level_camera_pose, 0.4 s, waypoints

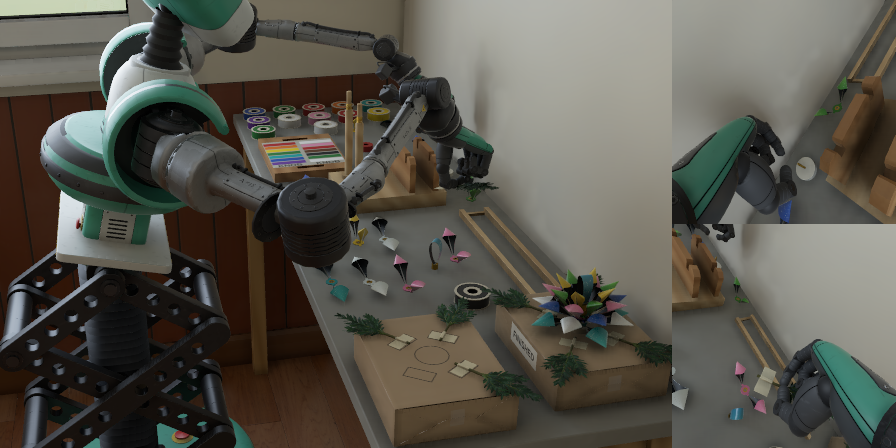R 210 626 1510, 1 100 0, 76 -1 65, 0, tips 18 37 106, 19 51 108, 7 45 65, -10 42 58, -22 41 52. L 219 686 1952, 9 100 -3, -95 9 29, 6, tips 17 -32 107, 18 -62 108, 6 -43 74, -10 -40 66, -21 -39 60. Base. Camera 774, 0 42 91, 100 0 0
R553656627501600500576499565000t500500500i500500500m500500500r500500500l500500500 L555672738509600497405509529006t500500500i500500500m500500500r500500500l500500500 B500500500

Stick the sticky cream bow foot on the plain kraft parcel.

R545642605500600500599500514000t500505497i501496498m500499500r501499501 L560681739510600498405510529005
